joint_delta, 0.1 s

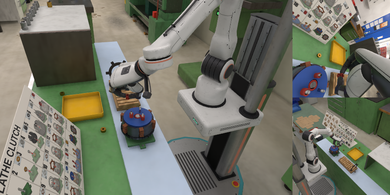R joints -24 -1 125 -71 74 51, 488 17 992, -23 -36 -90, 86 -51 -2, 2, tips 25 49 154, 26 81 156, 9 65 89, -15 61 80, -31 60 72. Torso joints 489. Base. Camera 642 705 1498, -26 -77 -59, -95 30 4

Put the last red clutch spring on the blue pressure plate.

R437490509500578525498t501505498i501495498m500500500r500500500l501500500 B500500500
